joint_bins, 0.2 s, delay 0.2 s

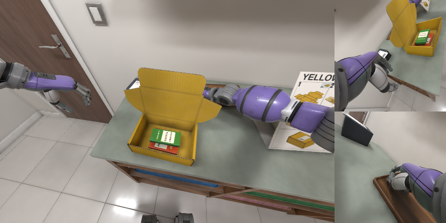R joints 91 46 -90 81 53 -18 27, 643 -165 852, 27 15 -95, 83 46 31, 0, tips 33 78 94, 29 111 121, 5 41 64, -10 38 59. L joints 64 86 -34 112 106 -63 -28, 434 320 1023, 0 0 -100, -64 76 0, 39, tips 15 -20 124, 21 -74 125, 4 -74 125, -13 -75 122. Torso joints 438. Base. Head 0 50. Camera 160 0 1317, 64 0 -77, 0 -100 0

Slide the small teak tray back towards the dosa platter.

110 133 150 141 94 103 161 0 128 128 128 128 128 128 128 128 128 128 128 128 128 128 128 128 128 128 128 105 128 128 128 128 128 128 128 128 128 128 128 128 128 128 128 128 128 128
